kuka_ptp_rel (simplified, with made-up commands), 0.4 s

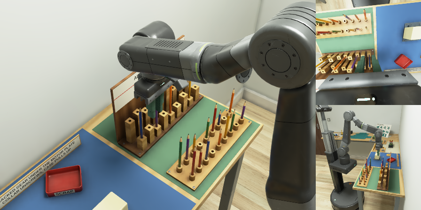R joints -12 25 84 0 71 -1, 527 36 198, 0 1 -100, -23 97 1, 20. Torso joints 456. Base. Camera -34 456 890, 57 -44 -69, -61 -79 -1

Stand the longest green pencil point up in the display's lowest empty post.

PTP_REL {A1 0.15, A2 -6.31, A3 14.83, A4 0.04, A5 -8.49, A6 -0.23}
